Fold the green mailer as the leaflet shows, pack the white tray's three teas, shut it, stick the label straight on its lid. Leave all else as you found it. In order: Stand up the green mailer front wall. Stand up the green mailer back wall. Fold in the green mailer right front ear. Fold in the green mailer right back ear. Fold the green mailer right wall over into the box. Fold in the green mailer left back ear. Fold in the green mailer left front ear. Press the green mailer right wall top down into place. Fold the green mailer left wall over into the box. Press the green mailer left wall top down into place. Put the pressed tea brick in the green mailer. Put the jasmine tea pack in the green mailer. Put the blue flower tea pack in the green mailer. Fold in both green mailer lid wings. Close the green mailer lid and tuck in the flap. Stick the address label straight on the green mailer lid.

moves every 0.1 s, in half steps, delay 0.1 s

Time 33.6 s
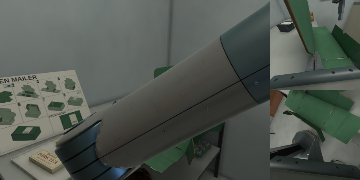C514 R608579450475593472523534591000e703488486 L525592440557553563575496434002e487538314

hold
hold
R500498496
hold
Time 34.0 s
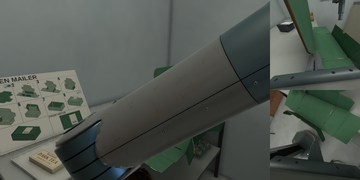C514 R608579450475593472523534591000e703488486 L525592440557553562575496434002e487538314

hold
hold
hold
R491532496513502504500
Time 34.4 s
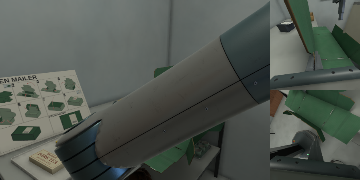C514 R608578450475593472523534591000e703488486 L525592440557553562575496434002e487538314

R482566491527504509500
R473596487536504513500
R471598488535506516500
R479570508524506521500
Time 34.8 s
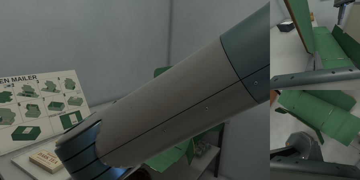C514 R605589449471594485524523594000e700492487 L525592439557553562575496434002e487538314

R493536535509504527500
R495510561498504532500
R488498575491502531500
R469494576491502522500
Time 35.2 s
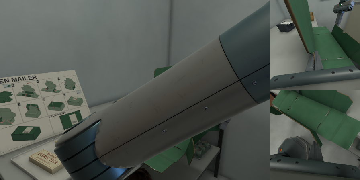C514 R603596454457590490523521595000e701496485 L525592440557553562575496434002e487538314

R448494571492502511500e474492515
R434494556490502498500
R426496539488500490500
R421494517486498485500
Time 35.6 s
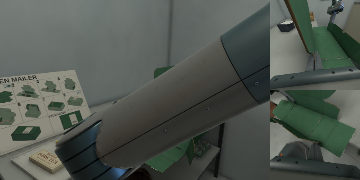C514 R595596465452586486523528593000e701493486 L525592439557553563576496435002e487538313

R419494496485498483500
R421496472487498479500
R427496454493500477500 L503500496
R442498442498500474500
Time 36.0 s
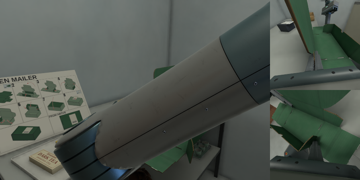C514 R583595465461589478525533591000e686496492 L525592440557553563576496435003e487539313

R459498436499500471500
R478498430500500469500e394512517
R494498429503500470500
R503498440502502477500
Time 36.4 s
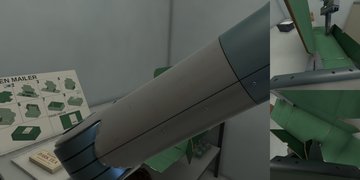C514 R576595455476594477530530591000e669500495 L525592439557554562575496434002e487538313

R506498459
hold
hold
hold
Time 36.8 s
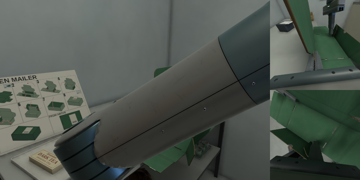C514 R577595449483596478533526591000e661501496 L525592439558554562575496434002e487538314

hold
hold
hold
hold
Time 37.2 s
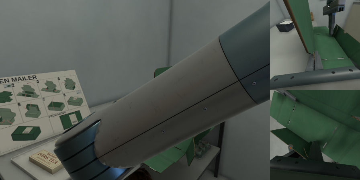C514 R577595448483596478533526591000e661501496 L525592439557554562575496434002e487538314

R498498510504500507500
R496498522505500515500
R495498534507498523500
R497498539507498528500
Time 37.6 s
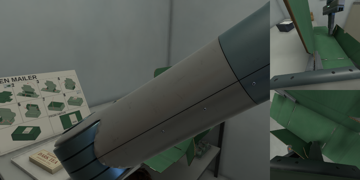C514 R577595450479596480532526591000e663501496 L525592439557554562575496434002e487538314

R511498553505494533500
R530498565505492536500
R561498568509490536500
R579496563514488533500
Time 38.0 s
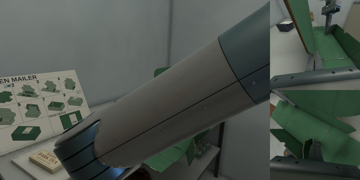C514 R579596459463591481524529593000e675499494 L525592439557554562575496434002e487538314

R564492566510482524500
R532486578504476516500
R504482592498470510500
R488478600497468508500
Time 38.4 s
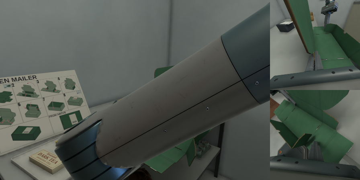C514 R588595471453586481510527596000e693494490 L525592439557554562575496434002e487538314

R480476604496464509500
R465476605494462510500
R446478603492458511500
R423484588492458511500
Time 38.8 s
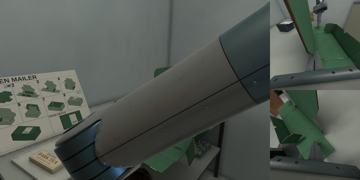C514 R585592488455584469490530595000e689493491 L525592439557554562575496434002e487538314

R408490566494460510500
R401500516496472506500
R402512466
R444514441496500497500
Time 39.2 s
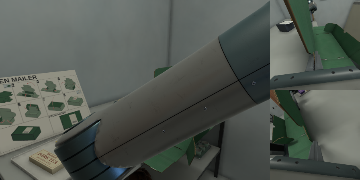C514 R570591498458580457470533590000e671500495 L525592439557554562575496434002e487538314

R495510442495512494500
R538506447499524494500
R554502444506532499500e579470492
R547502438514534502500e582464490
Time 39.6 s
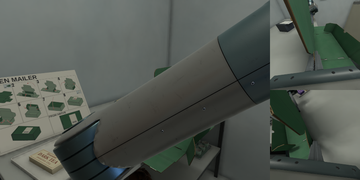C514 R568593489458581458477535591000e669502495 L525592439557554562575496434002e487538314

R534500434518534504500
R519498435519530506500
R507496443517526507500
R500496451515524508500
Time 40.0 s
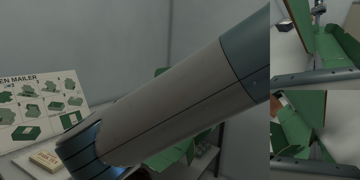C514 R574594479450583476494525597000e681496493 L526592439558554561574496433003e487538314

R494496456515522508500
R488496454515522504500
R477496449516526496500
R461496448514530488500
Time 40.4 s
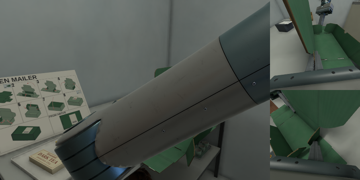C514 R573594472445583489505516598000e685497492 L526592439558554561574496433003e487538314

R444496454513534485500
R432496467510536484500
R428496480506534486500
R433496491502532490500
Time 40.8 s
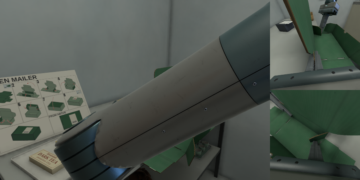C514 R565594466452587504524509597000e674506493 L525592439557554562575496434002e487538314

R450496498496530496500
R470496502493526499500
R486496503494518501500
R506498499493512504500e504496500
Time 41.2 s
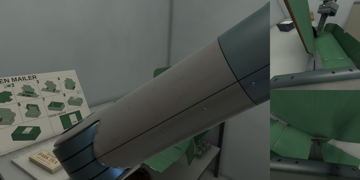C514 R557593465456589510540510591000e662511493 L525592439557554562575496434002e487538314

R539498494486512507500
R564500495479514511500
R570500505475514513500
R559500515474512515500
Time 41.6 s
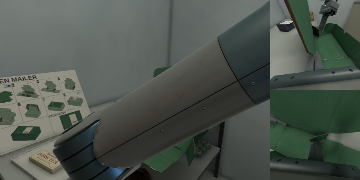C514 R563593465453588506546518587000e667510493 L525592439557554562575496434002e487538314

R547498523474510515500
R539500529472508512500
R532498538468506507500
R527498545464506500500
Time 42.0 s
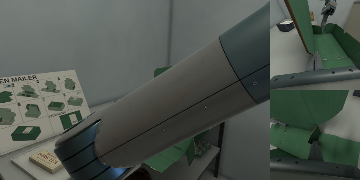C514 R571594469447585496549534580000e682505491 L525592439557554562575496434002e487538314

R522496552462504496500
R531492549462502496500
R566484538465500497500
R603476527468496498500
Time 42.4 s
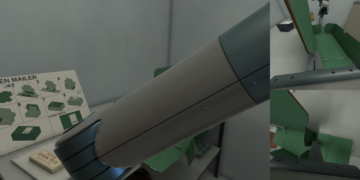C514 R575594477448583480551549571000e686499491 L525592439557554562575496434002e487538314

R629472516469494500500
R633478520470492499500
R626496537471490501500
R612514558471490501500
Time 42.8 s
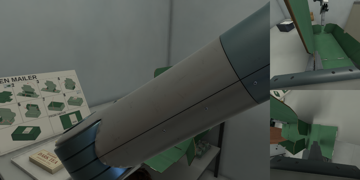C514 R595591481450579465550560563000e698494487 L525592439557554562575496434002e487538314

R598532576470490502500
R579534572474492502500e468530512
R549524549e470524511 Le497494504
R523510524
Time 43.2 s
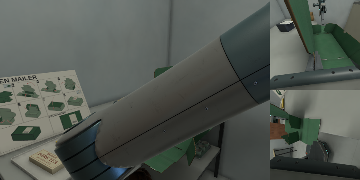C514 R611595493451572450546570555000e700496486 L525592439557554562575496434002e487538314

hold
hold
R501498497500500500500
hold
hold
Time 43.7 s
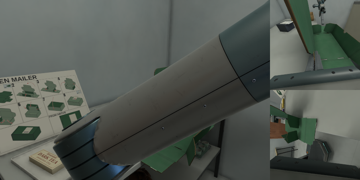C514 R612596495451571449546571554000e698497487 L525592439557554562575496434002e486538314

hold
R492528497500498500500
R482556496
R468566480
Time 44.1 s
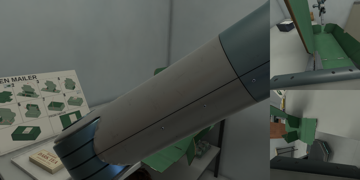C514 R612597495451571448545571554000e698498487 L525592439557554562575496434002e486538314

R459550467500498500500
R464492464
R474434471 L499500498
R468388480502500499500 L489500505
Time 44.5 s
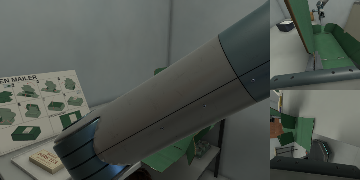C514 R607605491452570447545571554000e692504488 L525592439557554562575496434002e486538314

R452374479 L483498515
R439390481e495460512 L472498525
R435414481e484474513 L470500529
R435432481 L470500529
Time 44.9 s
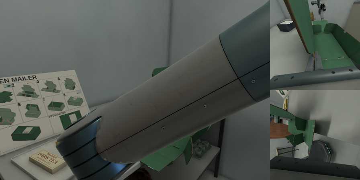C514 R600588488452571448545570555000e696496488 L523592441557554562575496434002e487538316

R430440481498500501515 L468500530
R413446483 L456498538
R392452485500500500525 L444498548
R375464491 L431498559
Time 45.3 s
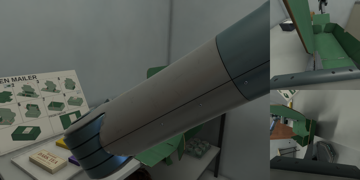C514 R587577486453571448545571554028e689494491 L516592447558554561575496434003e488537324

R370476496500500500510 L429500563e519484587
R375490496 L430498562e521478590
R385498493501500502494 L437498556e522476589
R397498487 L446496547
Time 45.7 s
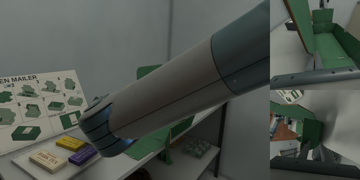C514 R569574485453571447545571554040e677497494 L507593455558554561574495433003e490535334

R411498480502500499512 L458498537
R434510475511500490500 L473498522
R455524473521500483514e434482511
R472536476530502476500
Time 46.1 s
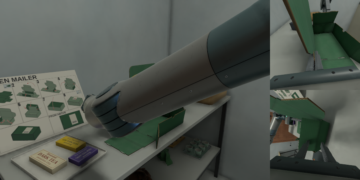C514 R554574483454572448546570555051e664499496 L499592462559553561574495433003e494532346

R483542479535502471500
R490544485538502468500
R493546490539500467500
R496546493539500467500
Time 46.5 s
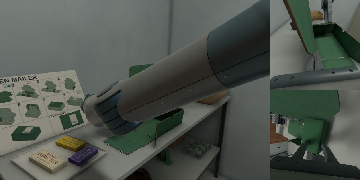C514 R550580480465585462555552565061e654494498 L498592463558554561575496433003e494532346

R498544496538500468497
R502532499529502477500
hold
hold
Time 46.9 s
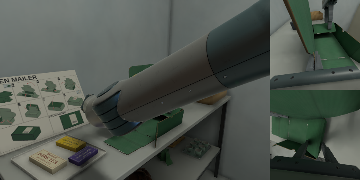C514 R549587480480596480562528573058e642490498 L498593463558554561575496434002e494532346

hold
hold
hold
hold
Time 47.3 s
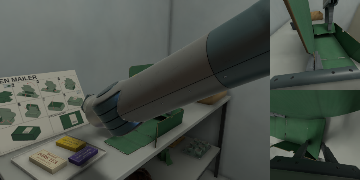C514 R549588480482597483563525574058e641490498 L498593463558554561575496434002e494532346

hold
R505516497511502490491
R508530498521504483481e443492493
R507536496526504476500e428494489
